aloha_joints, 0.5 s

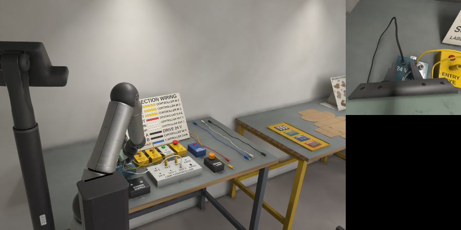R joints 55 31 13 120 69 30 -126, 487 -256 63, 59 21 -78, 34 -94 0, 35. Torso joints 514. Base. Camera -748 166 882, 79 -47 -39, -50 -87 3
[0.952, 0.546, 0.223, 2.088, 1.209, 0.518, -2.200, 0.32, 0.514, 0.000, 0.000, 0.000]

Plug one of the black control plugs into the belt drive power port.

[0.926, 0.335, 0.135, 2.076, 0.989, 0.690, -1.922, 0.32, 0.514, 0.000, 0.000, 0.000]
